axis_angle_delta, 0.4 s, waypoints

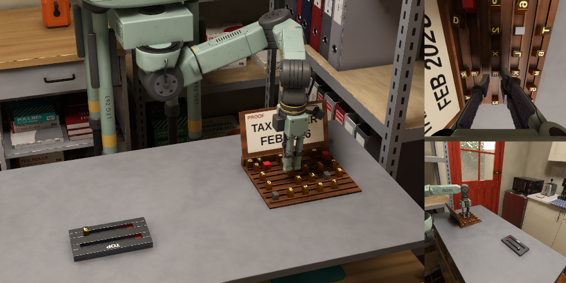R 607 228 54, 0 0 -100, 100 -4 0, 23. Base. Camera 1943 -467 998, -81 29 -51, 34 94 0

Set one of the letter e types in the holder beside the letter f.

position: 0.0 0.0 -1.4; rotation: 0.08 -0.27 -0.96 0.2
base: 0.0 0.0 0.0
